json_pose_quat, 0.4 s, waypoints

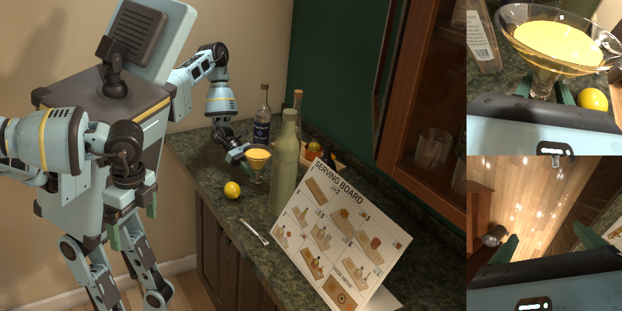R 366 -338 1241, 0 0 -100, 0 100 0, 110. L 313 426 932, 88 -29 -37, -32 -95 -1, 41. Base. Camera 895 -930 1891, -39 76 -52, 89 46 2
{"right": {"position": [0.366, -0.338, 1.241], "rotation": [0.001, 0.000, 1.000, 0.000], "gripper": 0.110}, "left": {"position": [0.313, 0.426, 0.932], "rotation": [0.088, 0.817, -0.137, 0.554], "gripper": 0.041}, "base": [0.000, 0.000, 0.000]}

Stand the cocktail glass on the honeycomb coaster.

{"left": {"position": [0.195, 0.523, 0.937], "rotation": [-0.021, 0.827, 0.029, 0.561], "gripper": 0.033}}
